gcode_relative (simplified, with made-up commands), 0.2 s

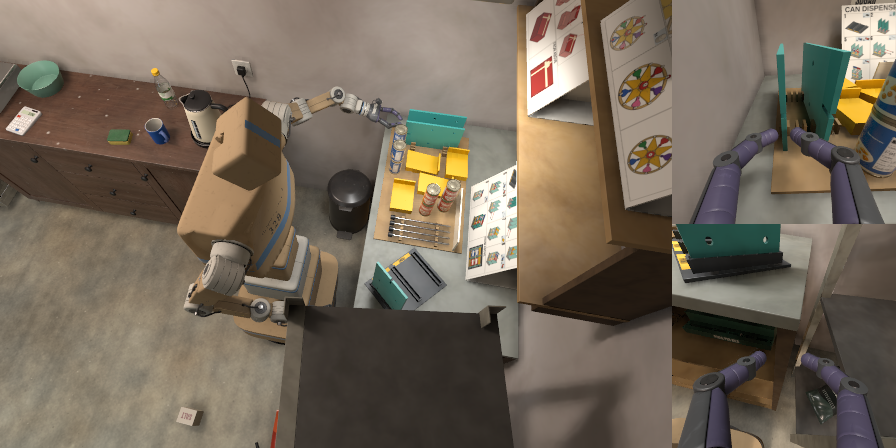R 333 -250 792, 85 11 -52, 17 -98 6, 40, tips 0 -29 146, 0 28 147. L 437 648 898, 96 0 -27, 0 -100 0, 13, tips 0 15 146, 0 -15 146. Base. Camera 403 -566 2306, -9 43 -90, 98 19 -1

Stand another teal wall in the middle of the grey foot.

T1 G91 G1 X0.4 Y0.0 Z-0.1 A0.0 B0.0 C0.0 S39.8
T2 G91 G1 X18.7 Y-0.7 Z-5.7 A0.0 B0.0 C0.0 S13.3
